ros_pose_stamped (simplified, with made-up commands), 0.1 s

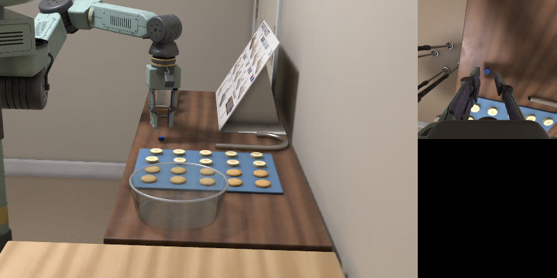R 579 -75 58, 0 1 -100, 93 -37 0, 30. Base. Camera -300 -1388 558, 59 74 -33, 79 -61 5
pose: {position: {x: 0.5791, y: -0.0747, z: 0.0576}, orientation: {x: -0.828, y: -0.560, z: -0.003, w: 0.002}}
gripper: {position: 0.0300}
base: {forward: 0.0000, left: 0.0000, turn_left: 0.000}

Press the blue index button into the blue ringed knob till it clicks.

pose: {position: {x: 0.5791, y: -0.0746, z: 0.0567}, orientation: {x: -0.828, y: -0.560, z: -0.002, w: 0.000}}
